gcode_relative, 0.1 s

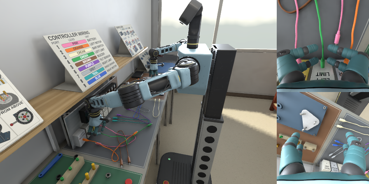R 336 -327 178, 0 0 -100, -39 92 0, 112, tips 19 -66 131, 19 66 131, -19 66 131, -19 -66 131. L 545 310 42, 0 0 -100, 1 100 0, 19, tips 19 17 108, 19 -17 108, -19 -18 108, -19 18 108. Base. Camera 94 920 660, 27 -86 -44, -96 -28 -4

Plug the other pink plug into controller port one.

T2 G91 G1 X-17.1 Y-0.4 Z1.8 A0.0 B0.0 C0.0 S27.7
T2 M100 (ring) 0.0 -1.2 0.2
